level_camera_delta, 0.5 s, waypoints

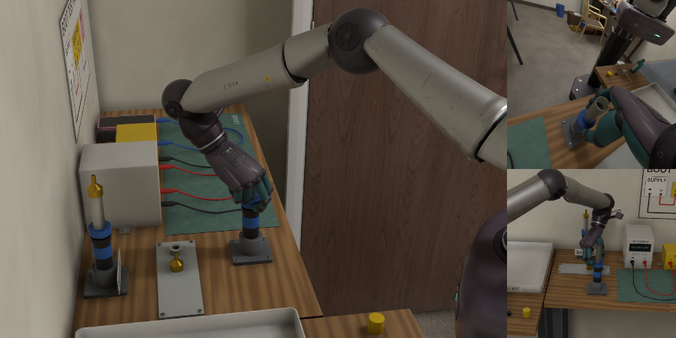R -1 647 1067, 11 96 25, 80 7 -60, 35, tips 12 19 124, 24 71 126, 6 67 125, -10 43 56, -22 42 51. Camera 779, 0 48 88, 100 -1 0

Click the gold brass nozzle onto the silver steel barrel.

R501500502500500501511t503498500i500507499m500510500r500497509l501497507
